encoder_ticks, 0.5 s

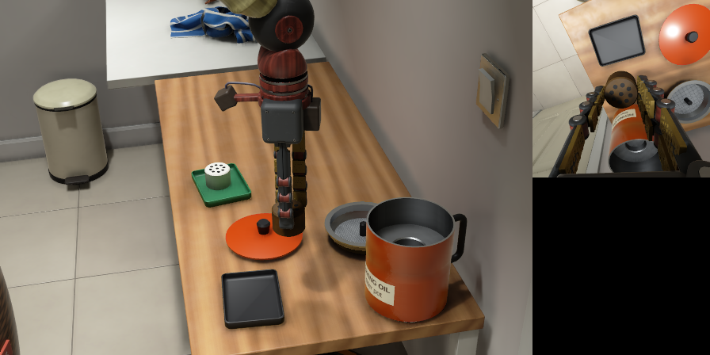R joints -21 20 28 90 -1 41 21, 579 208 182, 1 0 -100, 0 100 0, 46. Torso joints 262. Camera 706 -734 816, -14 84 -53, 99 14 -4
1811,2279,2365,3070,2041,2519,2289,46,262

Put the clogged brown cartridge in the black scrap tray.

1797,2288,2439,3130,2041,2381,2304,35,262
